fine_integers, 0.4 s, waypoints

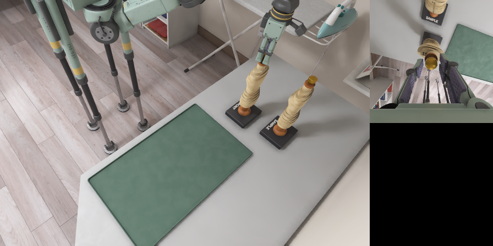R 774 308 352, 0 0 -100, 30 -95 0, 37. Base. Camera 1085 -377 937, -40 40 -83, 67 74 4
77381,30752,35219,31031,4803,-77,3746,0,0,0

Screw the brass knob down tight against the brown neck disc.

77384,30724,35213,25955,17753,-71,3749,-8,5,0
